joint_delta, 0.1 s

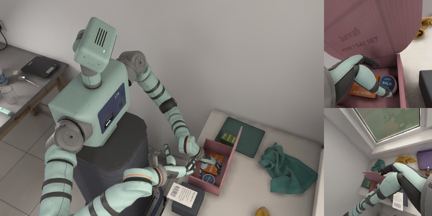R joints 58 74 -24 114 -85 67 -115, 435 -132 486, -26 91 -31, 90 12 -42, 81, tips 13 -10 103, 18 89 104, 3 90 105. L joints 30 14 -39 97 25 -103 120, 502 71 73, 18 -25 -95, -83 -56 -1, 71, tips 12 3 105, 18 -81 106, 3 -81 105. Torso joints 303. Base. Camera 614 -583 1251, -31 59 -75, 90 44 -3

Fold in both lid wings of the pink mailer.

R502500500500500501501500t500500500 L498522515570535466466501t501500500i500500500m500499500 B500500500
